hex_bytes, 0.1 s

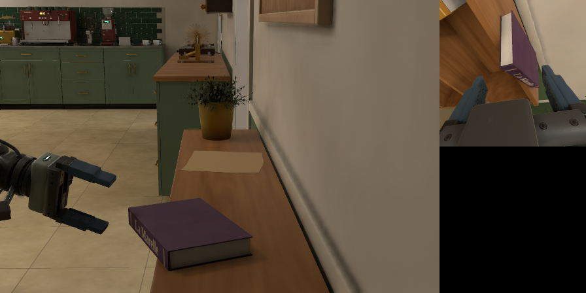R -196 300 900, 94 27 -19, 22 -94 -25, 85. Camera 338, 0 22 98, 100 0 0

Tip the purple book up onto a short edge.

7FA7CA8157567D878C188
